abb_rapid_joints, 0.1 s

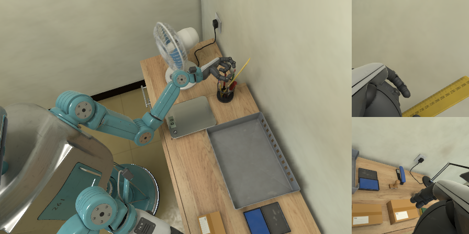R joints 120 1 -90 89 -103 90 -91, 476 77 338, 0 0 -100, 100 0 0, 96, tips 15 -12 123, 21 106 124, 4 106 125. L joints 27 9 70 101 33 -47 44, 422 696 209, 99 10 -10, 11 -99 6, 22, tips 17 -21 107, 17 -70 108, 6 -44 63. Torso joints 319. Camera 581 150 996, -32 30 -90, 86 49 -14
T_ROB_R: MoveAbsJ [120.2,0.7,-90.0,89.1,-103.5,89.7,-91.5], vmax, fine, tool0;
T_ROB_R: g_MoveTo 96.0;
T_ROB_R: Set_thumb [15.0,-12.0,123.1];
T_ROB_R: Set_index [21.2,105.6,124.3];
T_ROB_R: Set_middle [4.0,106.3,125.3];
T_ROB_L: MoveAbsJ [27.4,9.3,70.3,100.7,32.5,-46.5,44.4], vmax, fine, tool0;
T_ROB_L: g_MoveTo 21.7;
T_ROB_L: Set_thumb [17.1,-20.5,107.5];
T_ROB_L: Set_index [17.4,-70.0,108.4];
T_ROB_L: Set_middle [6.4,-44.4,62.6];
Set_torso [318.9];

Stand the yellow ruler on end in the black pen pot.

T_ROB_L: g_MoveTo 29.3;
T_ROB_L: Set_thumb [16.2,-16.3,107.5];
T_ROB_L: Set_index [16.5,-76.7,107.9];
T_ROB_L: Set_middle [6.4,-44.3,69.6];
